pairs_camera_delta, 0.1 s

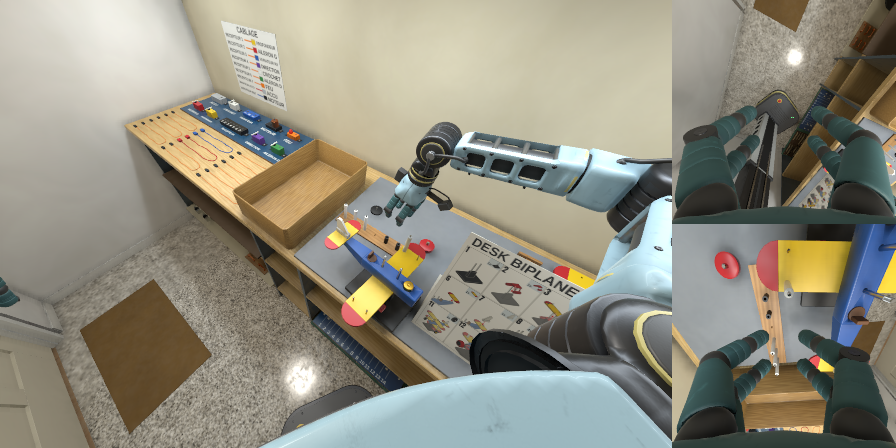R 171 -29 634, -11 55 83, -71 54 -46, 30, tips 19 -23 131, 19 23 131, -19 23 131, -19 -23 131. L -441 116 275, 0 63 77, 27 -74 61, 56, tips 19 36 131, 19 -36 131, -19 -36 131, -19 36 131. Base. Head -21 50. Camera 701, 0 -64 -77

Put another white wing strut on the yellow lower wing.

R: position x=-36 y=-43 z=+33 rotation rx=+0.4 ry=-1.6 rz=-1.3 grip=+1 thumb thumb_x=+0 thumb_y=-1 thumb_z=+0 index index_x=+0 index_y=+0 index_z=+0 middle middle_x=+0 middle_y=+0 middle_z=+0 ring ring_x=+0 ring_y=-1 ring_z=+1 | L: position x=-1 y=-1 z=+2 rotation rx=-0.1 ry=+0.1 rz=-0.1 grip=+1 thumb thumb_x=+0 thumb_y=+1 thumb_z=+0 index index_x=+0 index_y=+0 index_z=+0 middle middle_x=+0 middle_y=+0 middle_z=+0 ring ring_x=+0 ring_y=+1 ring_z=+0 | base forward=+0 left=+0 turn_left=+0.0
